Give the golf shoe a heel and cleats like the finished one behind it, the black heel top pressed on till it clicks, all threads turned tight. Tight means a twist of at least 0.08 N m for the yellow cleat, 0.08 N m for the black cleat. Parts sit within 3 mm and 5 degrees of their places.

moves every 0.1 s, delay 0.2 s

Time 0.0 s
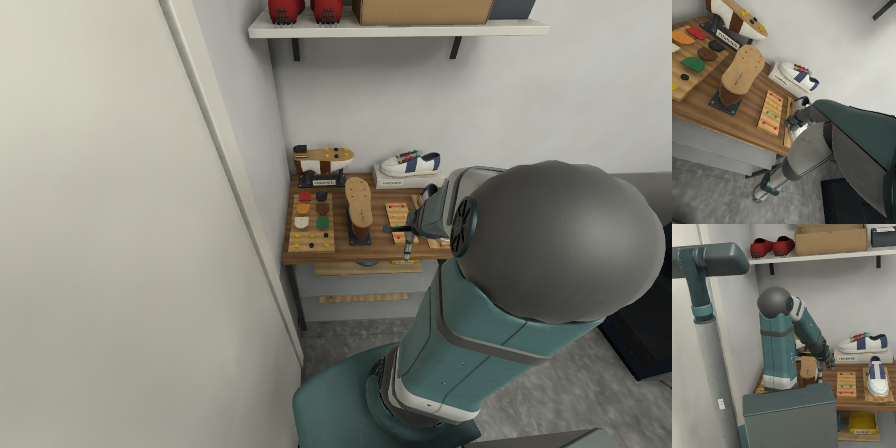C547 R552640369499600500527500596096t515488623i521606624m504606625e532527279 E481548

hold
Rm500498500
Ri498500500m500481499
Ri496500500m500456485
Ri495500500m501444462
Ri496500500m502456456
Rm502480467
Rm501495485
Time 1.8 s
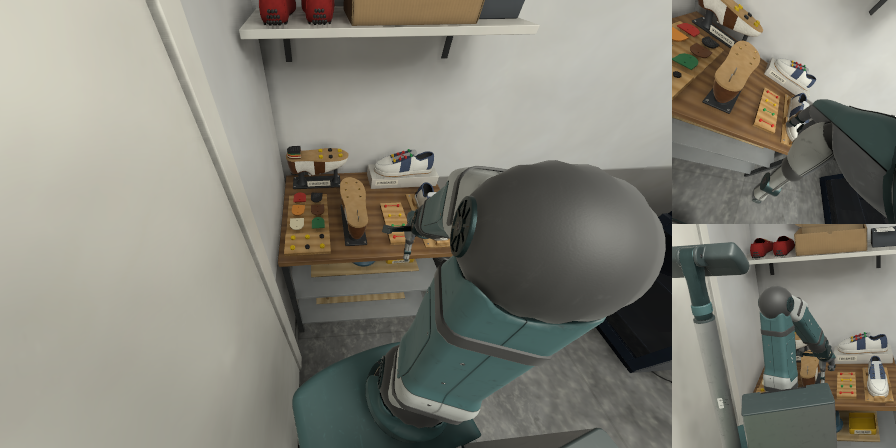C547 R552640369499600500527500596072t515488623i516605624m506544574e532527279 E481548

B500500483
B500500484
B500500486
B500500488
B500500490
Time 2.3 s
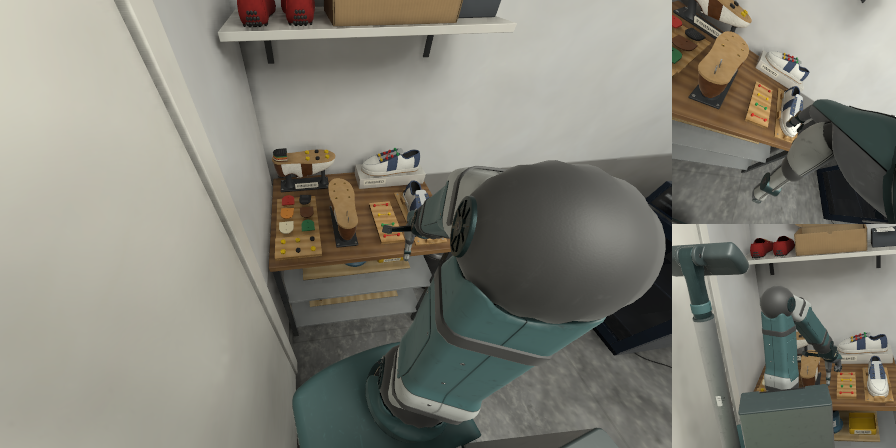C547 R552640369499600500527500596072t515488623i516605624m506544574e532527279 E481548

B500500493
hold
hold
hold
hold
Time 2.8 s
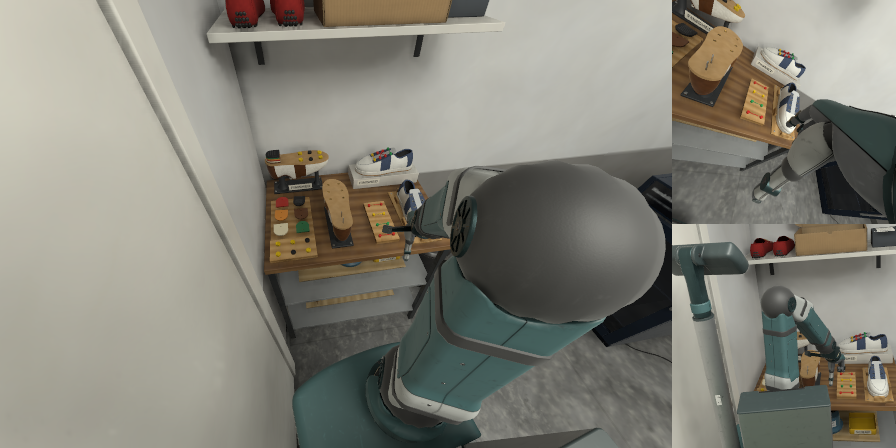C547 R552640369499600500527500596072t515488623i516605624m506544574e532527279 E481548

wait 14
E505501
E518502
E537504
E560506
E584509
E606512
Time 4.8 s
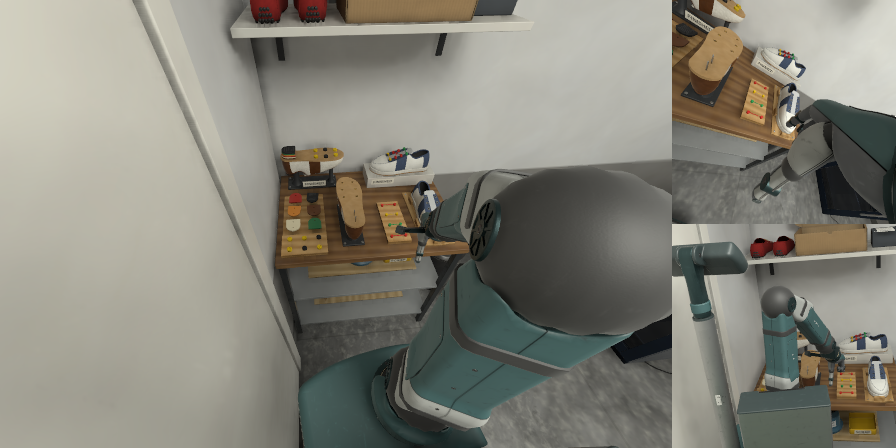C548 R569640362499600500539500592072t515488623i516605624m506544574e537527274 E489548

E627514
E644516
E659517
E670519
E679520
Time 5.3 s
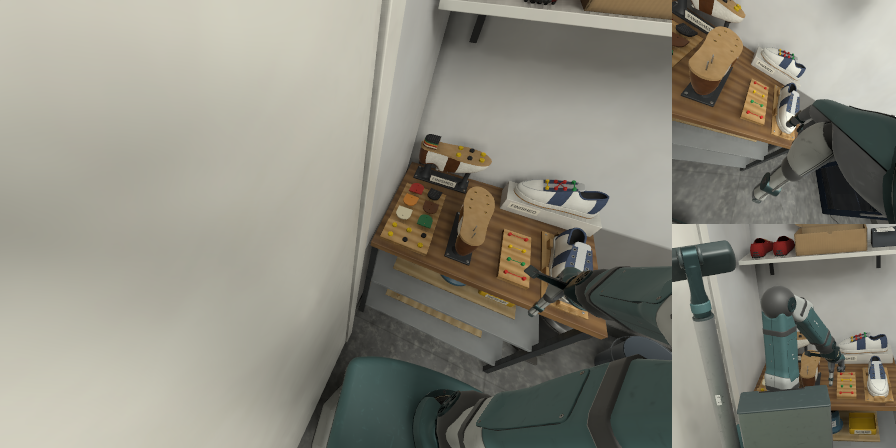C553 R634639291500600501588500547072t515488623i516605624m506544574e554526243 E528553

E685520
E687520
E685520
E679520
E670519
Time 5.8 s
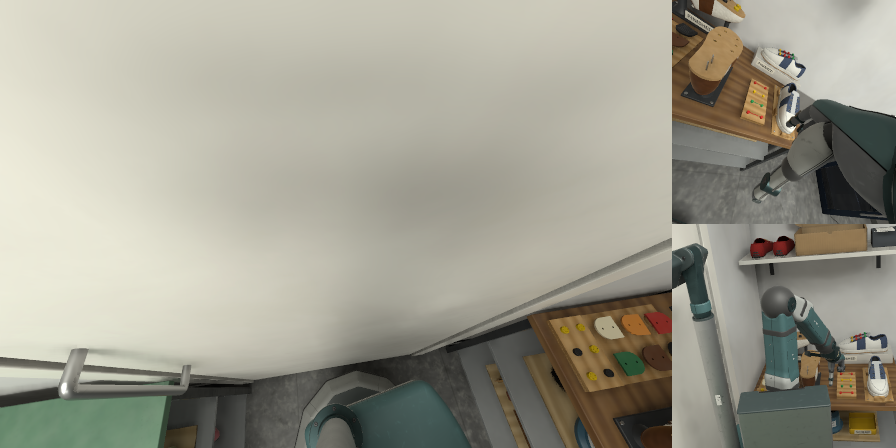C559 R620638156500600501588500453072t515488623i516605624m506544574e536524196 E584559

E658517
E643515
E625513
E604511
E581509
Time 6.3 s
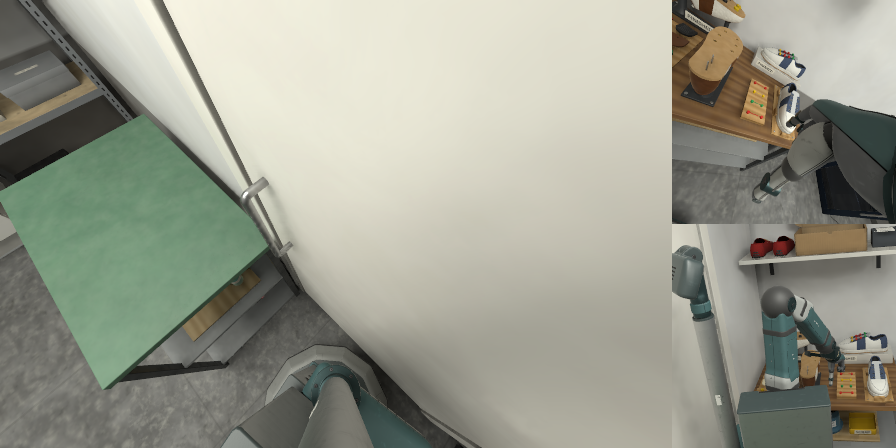C564 R520636095501600500524500403072t515488623i516605624m506544574e493523184 E632564

E557507
E533504
hold
hold
hold
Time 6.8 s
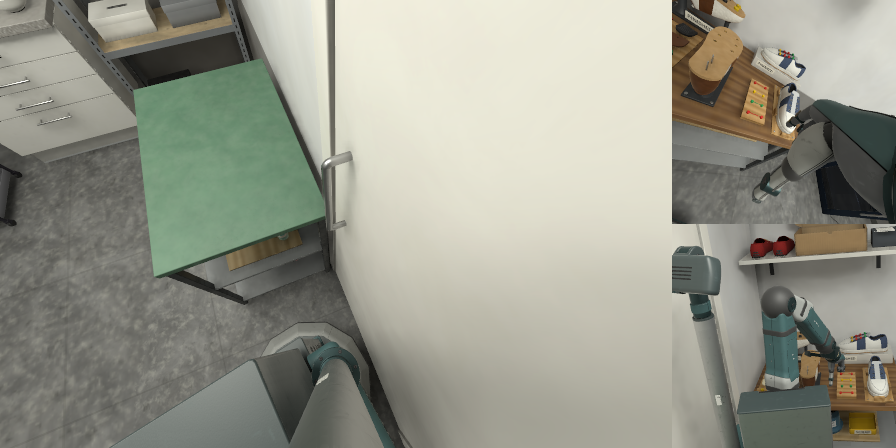C566 R475636096501600500493500400072t515488623i516605624m506544574e476523189 E650566

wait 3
B500500501
B496500508
B488500522
B479499539
R500499502 B472499553
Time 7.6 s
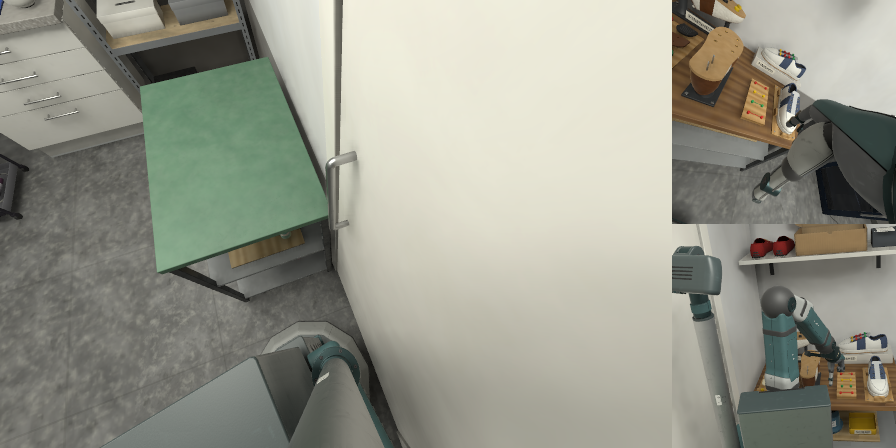C566 R474636096501600500492500400072t515488623i516605624m506544574e476523190 E650566

B466498562
B463498568
B462497572
B463497570
B465498564
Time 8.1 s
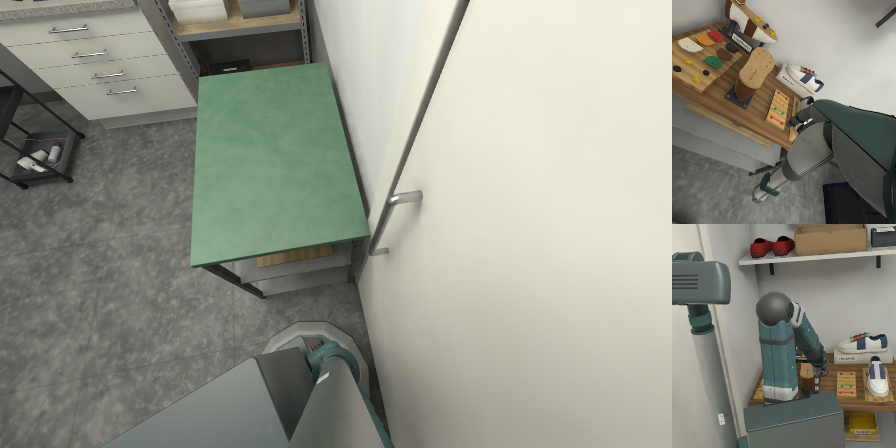C566 R474636096501600500493500400072t515488623i516605624m506544574e476523191 E650566

B469498554
B476499544
B484499530
B493500514
R500501499
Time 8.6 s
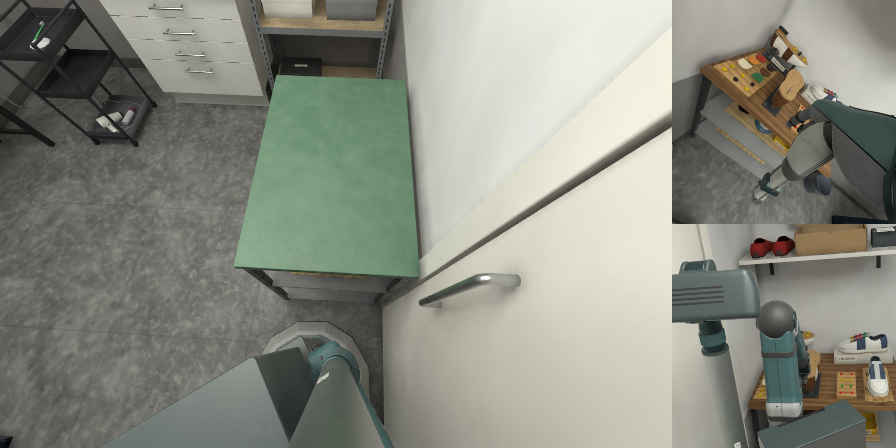C566 R474636096501600500492500400072t515488623i516605624m506544574e476523189 E650566

hold
hold
hold
E497500
E486498
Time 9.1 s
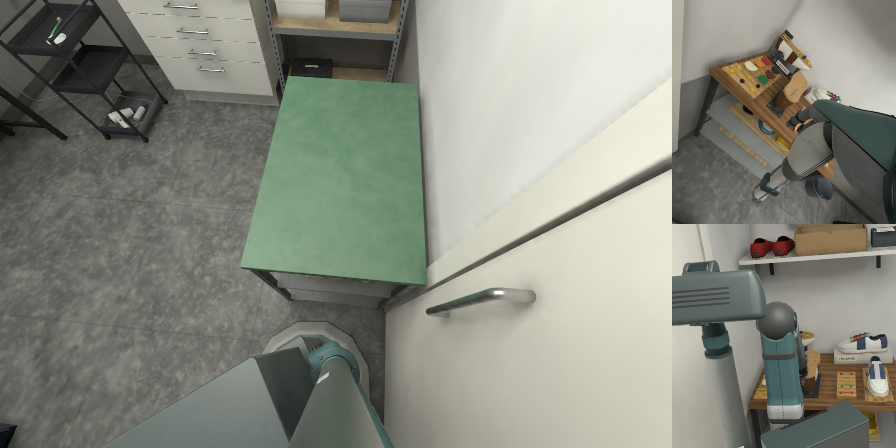C566 R474636096501600500492500400072t515488623i516605624m506544574e476523189 E650566

E466496
E441493
E416491
E392488
E370486
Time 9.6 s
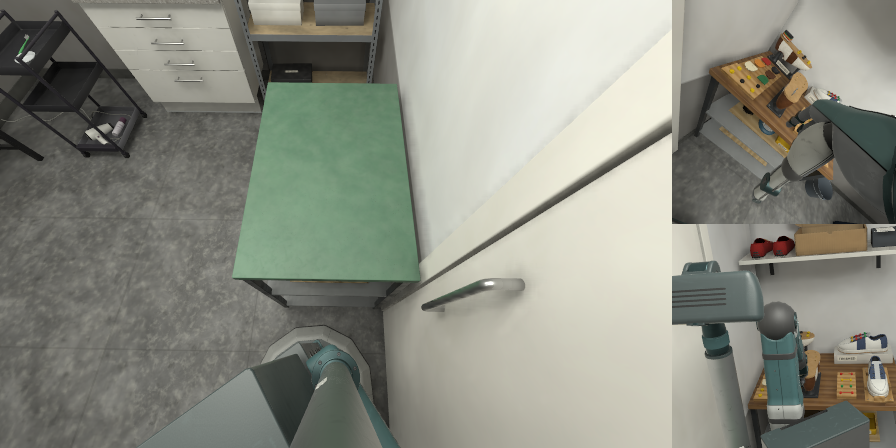C565 R497636094501600500508500400072t515488623i516605624m506544574e484523186 E641565

E352484
E337482
E327481
E321480
E319480
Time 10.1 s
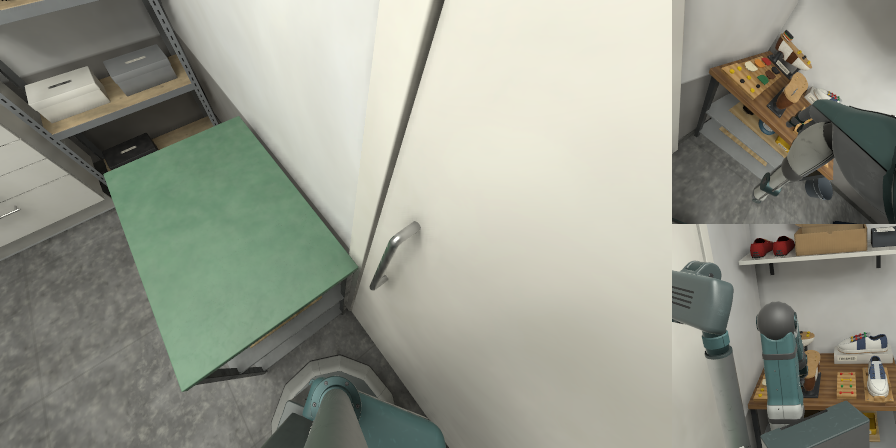C560 R596637129501600501573500432072t515488623i516605624m506544574e525524188 E598560

E322480
E328481
E339482
E355484
E374486
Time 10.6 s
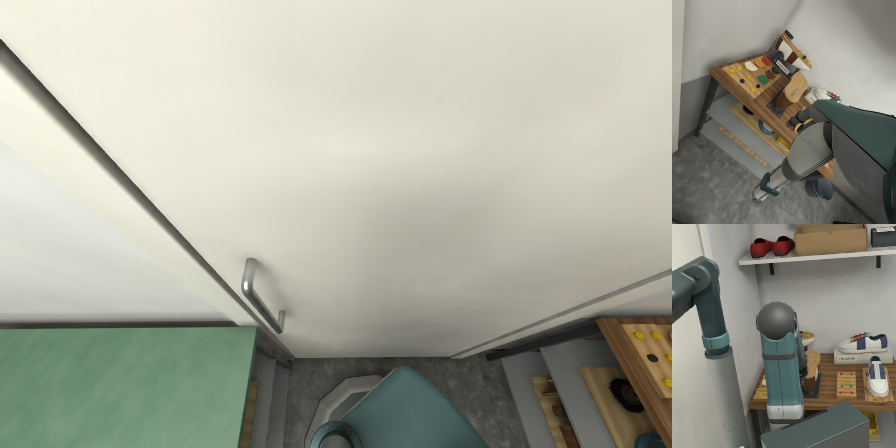C554 R644639252500600501598500521072t515488623i516605624m506544574e554525228 E544554

E397489
E421492
E448495
hold
hold
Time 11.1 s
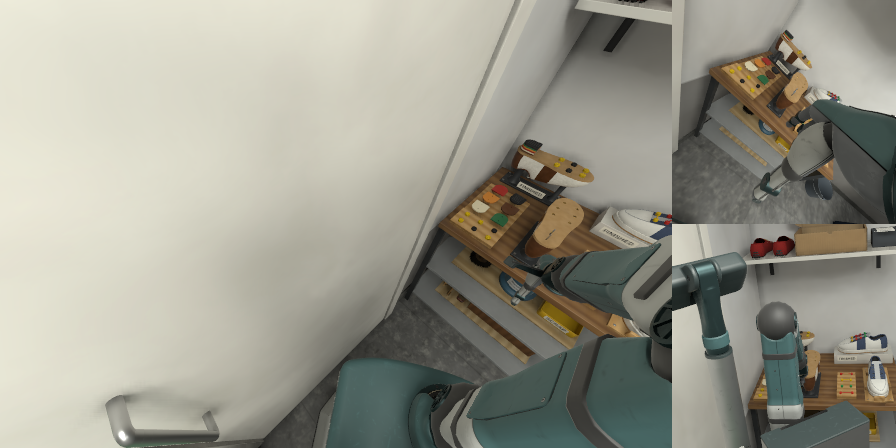C550 R609640330499600501568500573072t515488623i516605624m506544574e549526260 E509550

hold
hold
hold
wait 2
B500500498
B500500493
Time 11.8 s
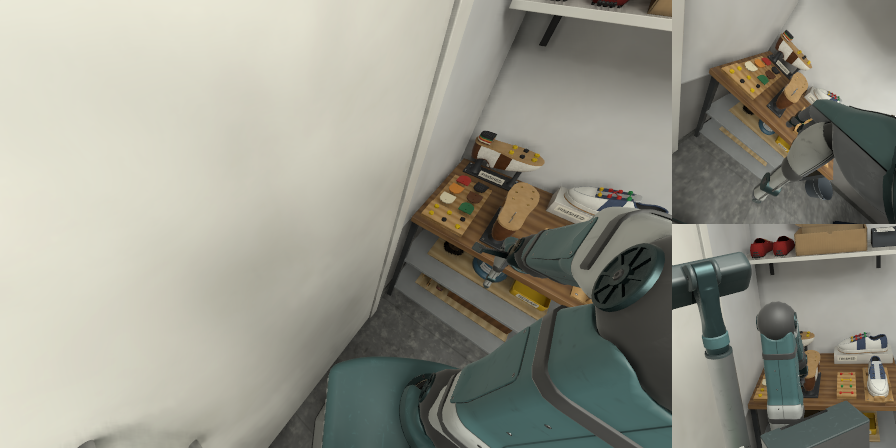C550 R602640337499600500564500577072t515488623i516605624m506544574e547527263 E505550

B500500485
B500500476
B500500467
R501500500 B500500460
B500500453
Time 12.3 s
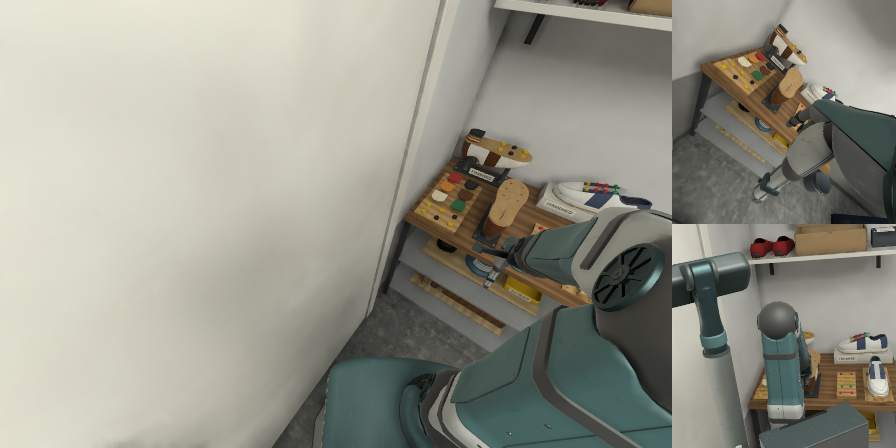C550 R602640337499600500564500577072t515488623i516605624m506544574e547527263 E505550

B500500446
B500500439
R500500499 B500500434
B500500429
B500500425
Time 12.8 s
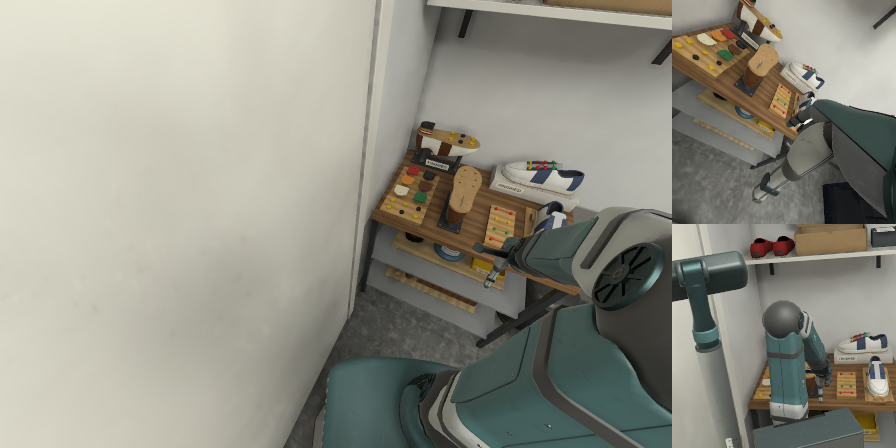C550 R602640337499600500564500577072t515488623i516605624m506544574e547527263 E505550

R501500500 B500500421
B500500419
B500500417
B500500416
B500500416
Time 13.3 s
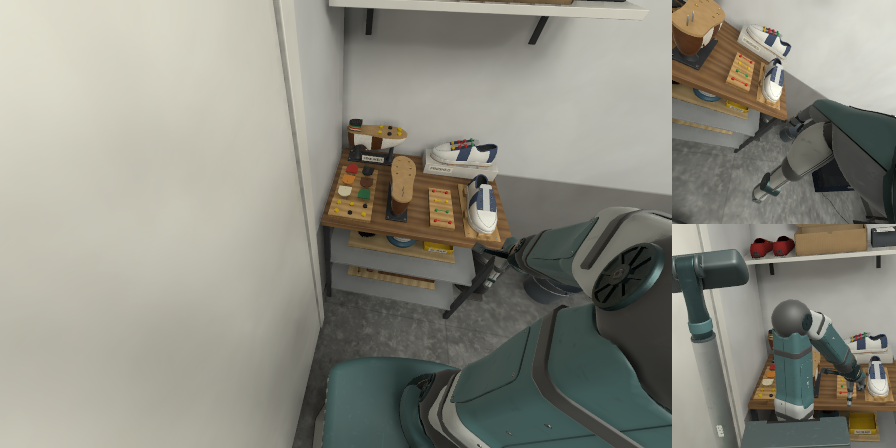C550 R602640337499600500564500577072t515488623i516605624m506544574e547527263 E505550

B500500417
B500500419
B500500421
B500500425
B500500429
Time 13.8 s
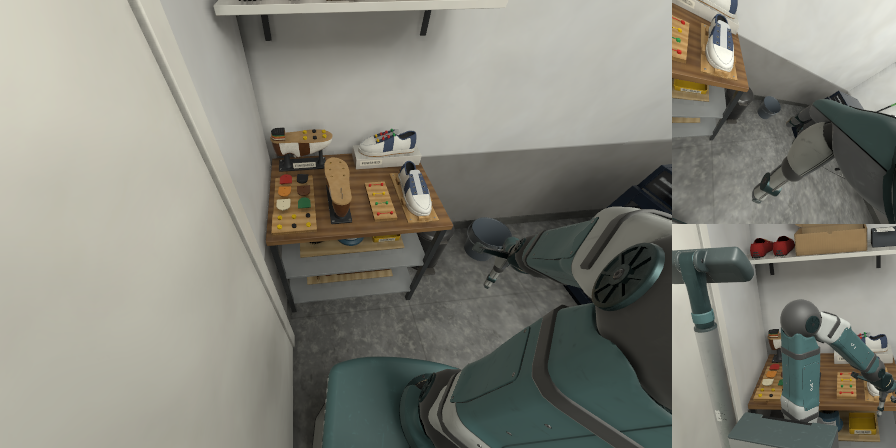C550 R602640337499600500564500577072t515488623i516605624m506544574e547527263 E505550

B500500435
B500500440
R500500500 B500500447
B500500454
B500500461
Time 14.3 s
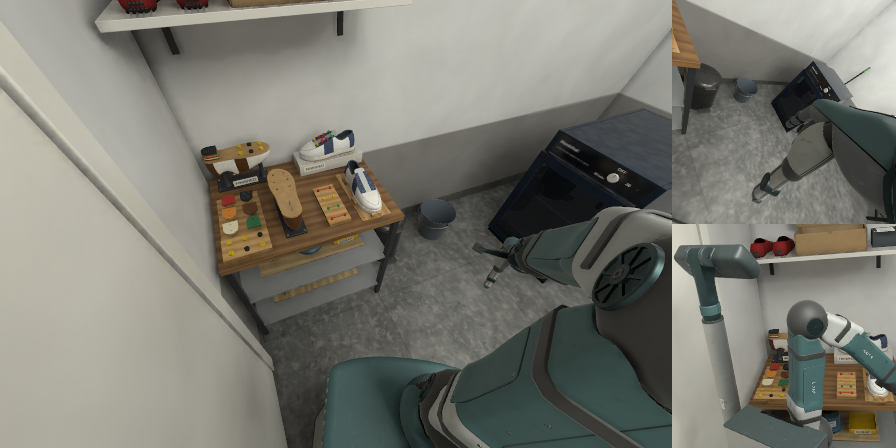C550 R602640337499600500564500577072t515488623i516605624m506544574e547527263 E505550

B500500468
R500500500 B500500477
B500500486
R499500500 B500500494
B504500498
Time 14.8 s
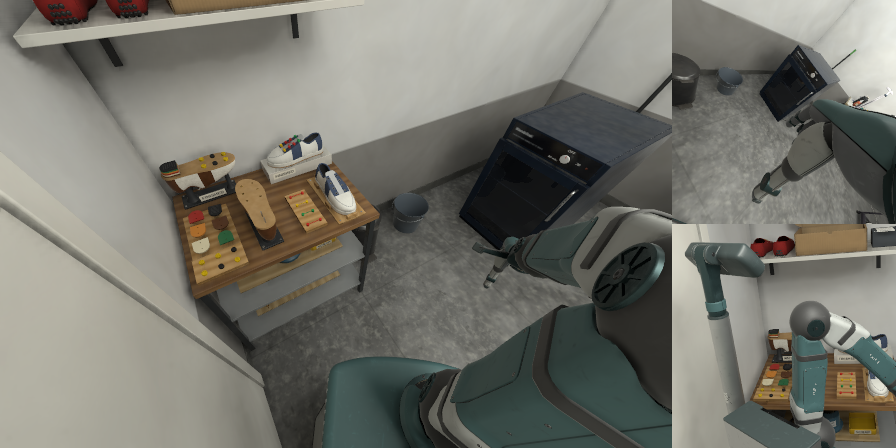C550 R602640337499600500564500577072t515488623i516605624m506544574e547527263 E505550

B512500500
B522500501
B532500501
B540500501
B547500501
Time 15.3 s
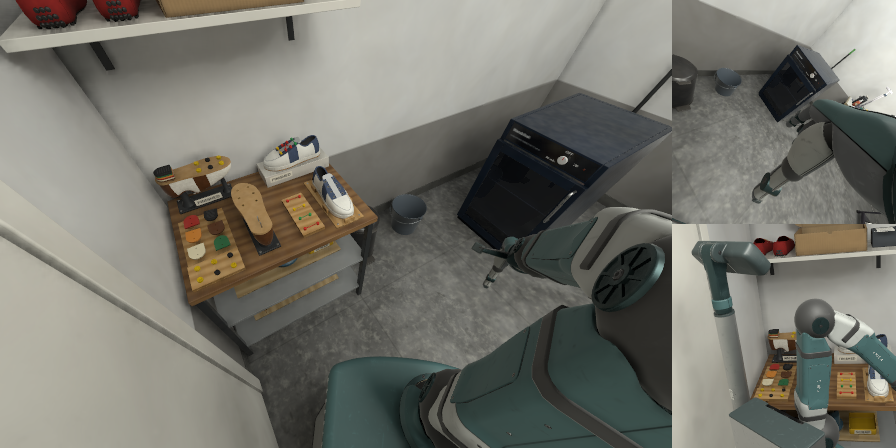C550 R602640337499600501564500577072t515488623i516605624m506544574e547527263 E505550

B554500501
B560500500
B565500500
B568500501
B570500501
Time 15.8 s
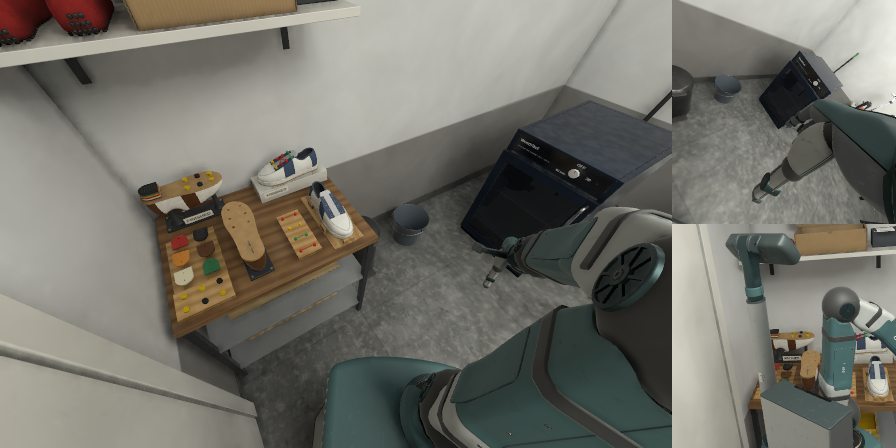C550 R602640337499600500564500577072t515488623i516605624m506544574e547527263 E505550

B570500501
B569500501
B567500501
B564500500
B559500500
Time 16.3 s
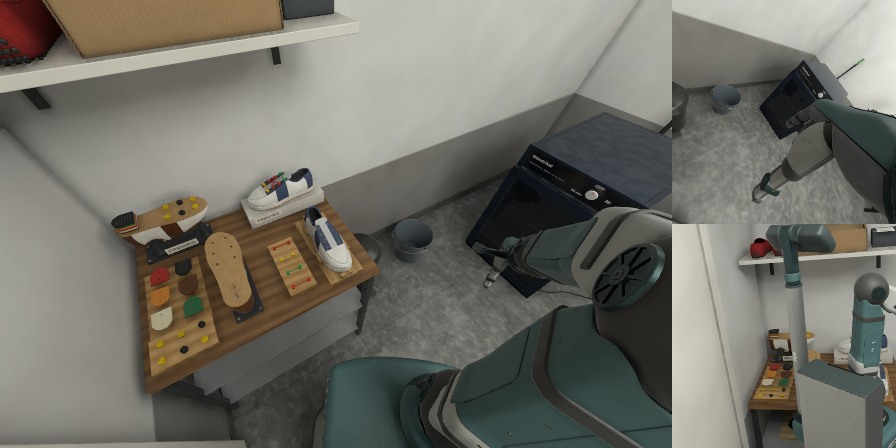C550 R602640337499600500564500577072t515488623i516605624m506544574e547527263 E505550

B554500500
B547500501
B539500501
B530500500
B521500500
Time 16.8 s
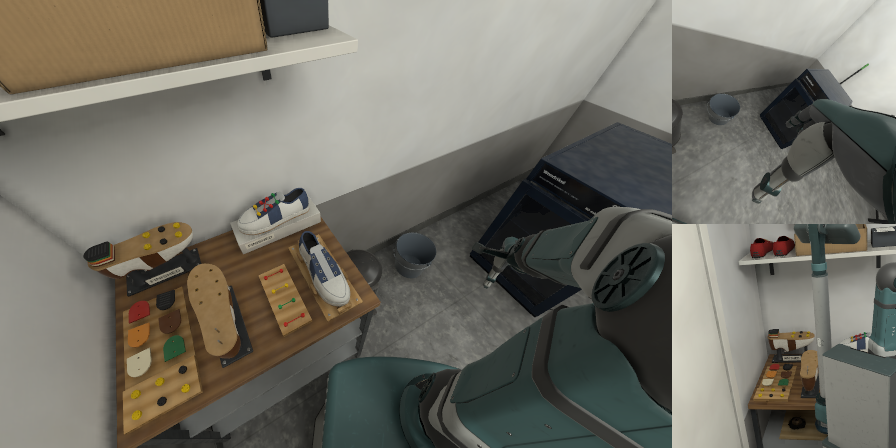C550 R602640337499600500564500577072t515488623i516605624m506544574e547527262 E505550

B512500500
B504500503
B500500511
B499500524
B500500539
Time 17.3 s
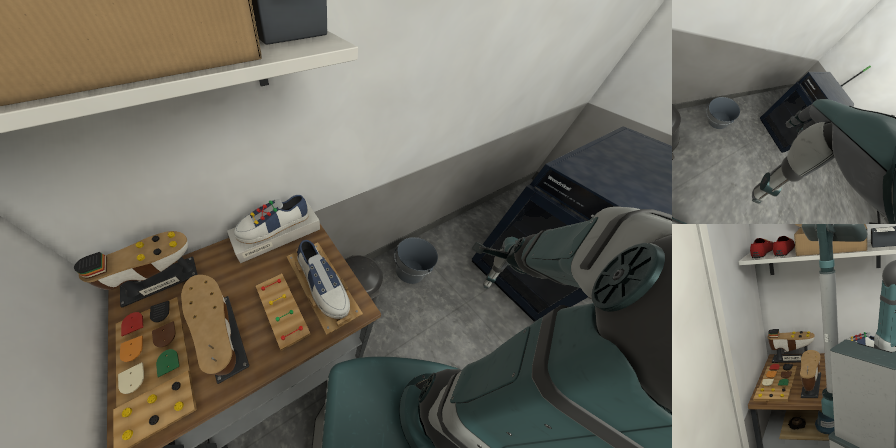C550 R602640337499600500564500577072t515488623i516605624m506544574e547527263 E505550

R499500501 B500500551
B500500561
B500500568
B500500573
B500500576
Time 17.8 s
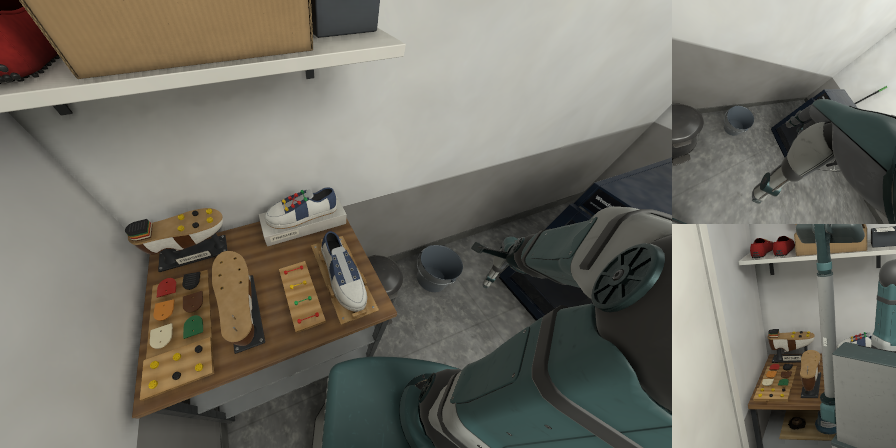C550 R602640337499600501563500577072t515488623i516605624m506544574e547527263 E505550

B500500576
B500500573
B500500567
B500500559
B500500549
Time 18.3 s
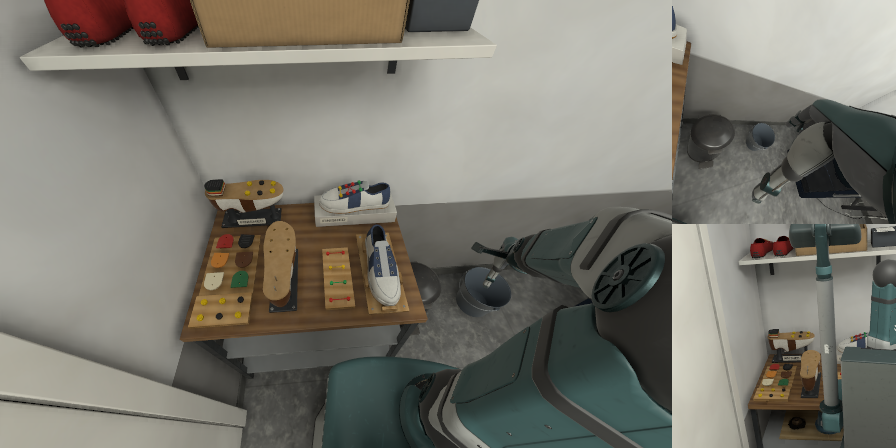C550 R602640337499600500563500577072t515488623i516605624m506544574e547527263 E505550

B500500537
B500500525
hold
R501500500
hold
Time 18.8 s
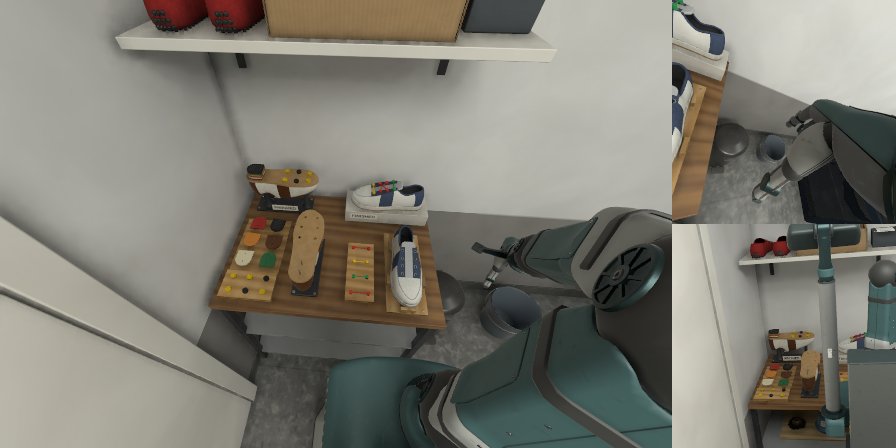C550 R602640337499600501563500577072t515488623i516605624m506544574e547527263 E505550

hold
hold
R487496505500496500500t500504501i500492501
R474492510500492500500t500512501i500490501
R463492514500487499500t500511501
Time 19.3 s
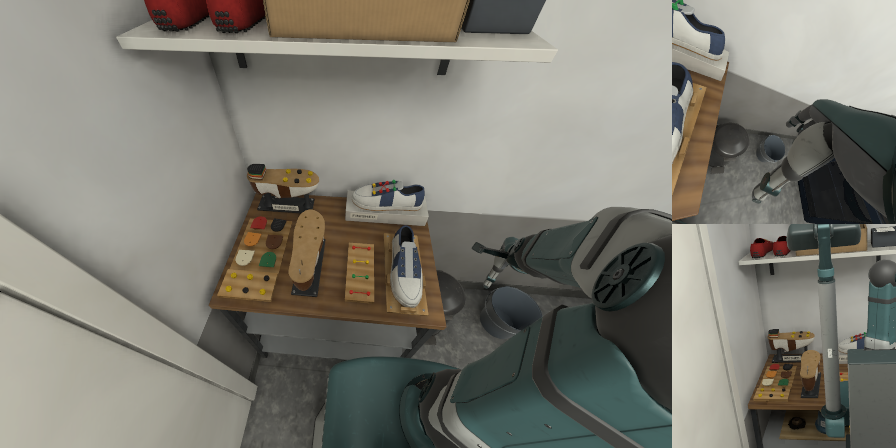C550 R600639338499600500562500579070t515488623i516604624m506544574e546527262 E505550

R456494516500483498500t500506500i500495500
R454496517499482498500t500501500i500496500
R454496518500482498500t500502500i500498500
R455497518500481497500t500502500
R456498517500481497500
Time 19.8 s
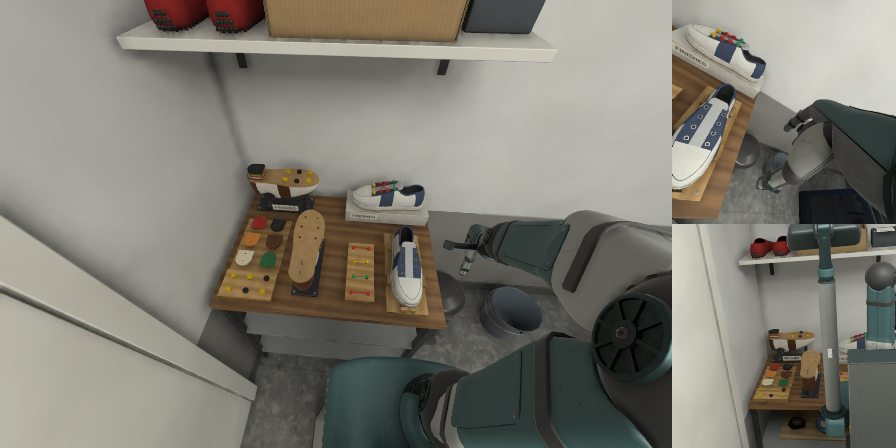C550 R580636346503600500537499593055t515499624i516593625m506544574e543527257 E505550

R456498516501482497500
R456498516501482497500
R455499516501481496500
R455500516501481496500
R456500515501482496500
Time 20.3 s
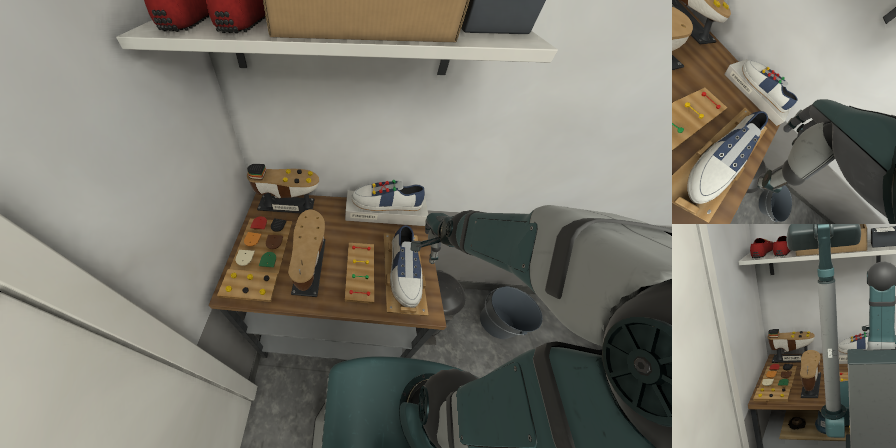C550 R558635354511599503503497600053t515500624i516593625m506544574e544526257 E505550

R455500515502482496500
R454501516502482496500
R454502516502482496500
R454502516503482496500
R453503515503482496500
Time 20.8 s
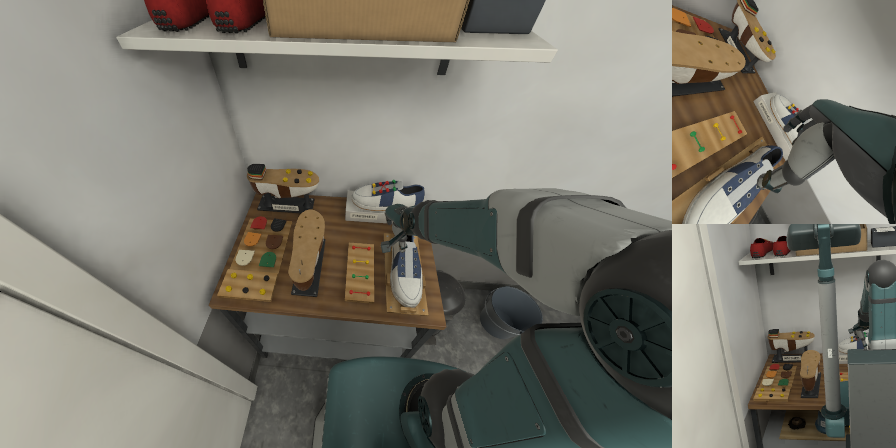C550 R537635363517598510470496595053t515500624i516593625m506544574e545527265 E505550

R451504515503482495500
R451504516503482495500
R449505516504482495500
R448507517504482495500
R447508517505483496500
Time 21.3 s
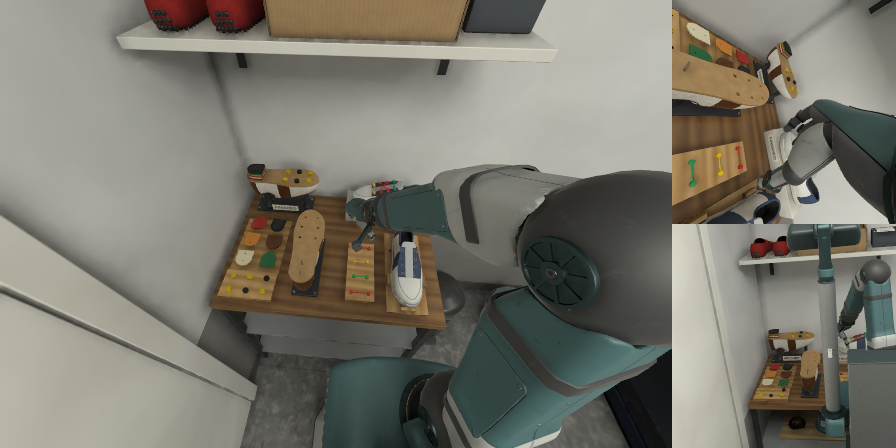C550 R513637372521595521440496580053t515500624i516593625m506544574e540528277 E505550

R447509517505484496500
R447510517505484496500
R447511517505484496500
R447513517505485496500
R448515516505486496500
